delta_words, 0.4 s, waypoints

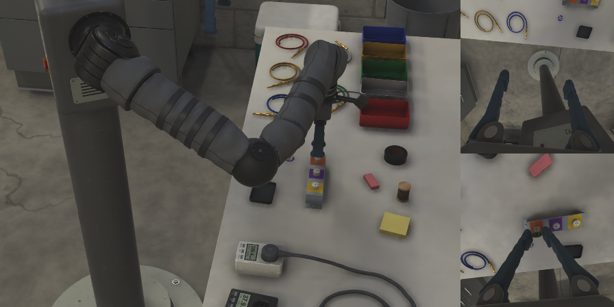R 199 1173 1427, 0 100 0, -15 0 -99, 23. L -44 904 1606, 0 100 0, -23 0 -97, 124. Camera 1250, -1 64 77, 100 1 0

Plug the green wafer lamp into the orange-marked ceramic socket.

R down 2 tipnear 1 ccw 1 close 23 L right 0
